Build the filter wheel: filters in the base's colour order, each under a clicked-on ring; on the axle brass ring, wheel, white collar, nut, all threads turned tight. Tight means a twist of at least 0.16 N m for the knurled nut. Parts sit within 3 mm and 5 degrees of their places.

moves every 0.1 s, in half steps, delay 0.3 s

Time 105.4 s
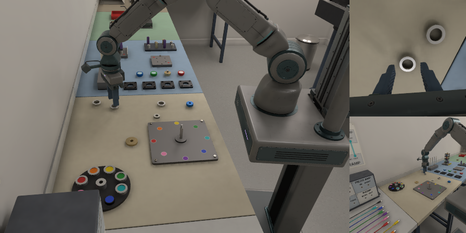C536 R447654485500600500451500587044e517542482

R500510500
hold
hold
R500500500500502500460
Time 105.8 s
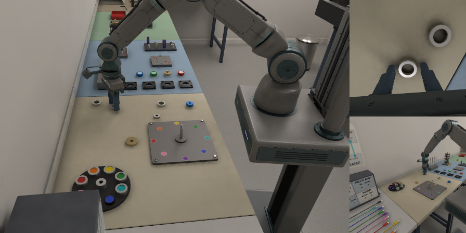C536 R448659485500600500451500587044e515544482

R500500500500502500460
R500500500500500500460
R500500500500500500490
R500500500500500500490
R500500500500500500490
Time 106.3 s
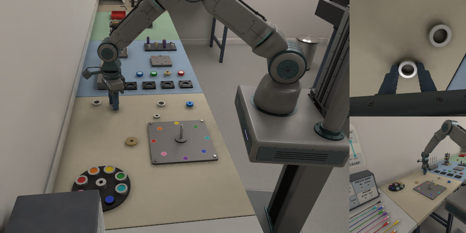C536 R447659485500600500452500587032e515544482

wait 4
R502486489
R504474472500502500500
R509472440500504500500
R515476412500508500500
R517482395501510498500
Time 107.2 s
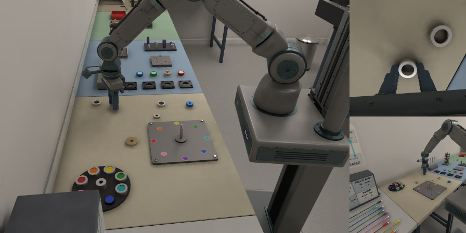C536 R448658483500600500452500588032e516544481

R516484392500510498500
R514486394500508500500
R515488398500508500500
R517490395500510500500
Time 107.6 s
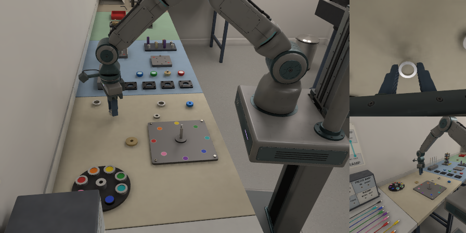C536 R451652461500600500458500591032e518538468

R514490394500510500500
R514492394498508500500
R514492394498508500500
R514494394500510500500
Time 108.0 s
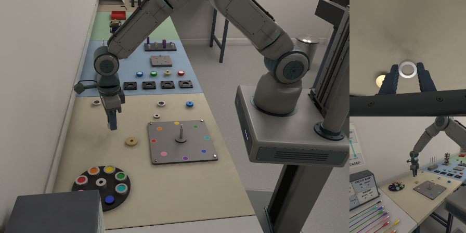C536 R454650438500600501464499593032e521536455

R516494394500510500500
R516496394500508500500
R514498394500508500500
R514500394500510498500
